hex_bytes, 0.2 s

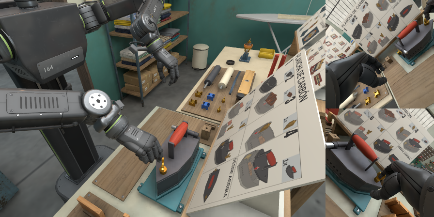R -48 404 307, 17 98 -6, 93 -18 -31, 26, tips 13 12 105, 12 64 105, 5 37 62, -8 34 56, -18 33 51. L 6 325 591, 0 100 1, -87 0 49, 16, tips 12 -25 105, 20 -53 105, 5 -54 106, -9 -34 56, -18 -33 50. Base. Camera 533, -2 61 79, 100 4 0

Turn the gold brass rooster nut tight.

7C18CE821800800800AD98008008008008008008008008008008008008008008007F6801801800800800CCC800800800800800800800800800800800800800800800800800800
